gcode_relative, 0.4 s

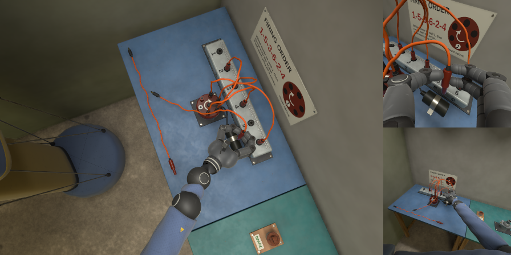R 895 -431 196, 89 25 -39, 33 -93 16, 11, tips 0 -18 158, 15 16 158, -15 15 160. Base. Camera 651 -466 1121, 9 15 -98, 88 -48 0

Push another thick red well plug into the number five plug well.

G91 G1 X62.2 Y18.2 Z-33.8 A10.0 B-8.3 C-9.0 S0.6
